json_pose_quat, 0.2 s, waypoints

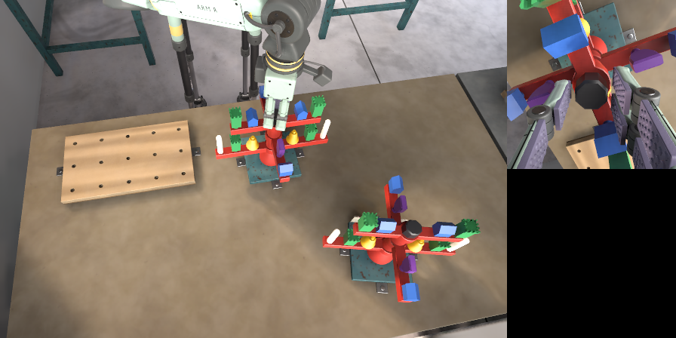R 709 95 193, 0 0 -100, 95 -31 0, 38. Camera 1126 -23 776, -45 8 -89, 13 99 2
{"arm": {"position": [0.709, 0.095, 0.193], "rotation": [0.001, 0.808, 0.589, 0.001], "gripper": 0.038}}

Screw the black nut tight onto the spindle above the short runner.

{"arm": {"position": [0.709, 0.095, 0.216], "rotation": [0.001, 0.808, 0.590, 0.001], "gripper": 0.042}}
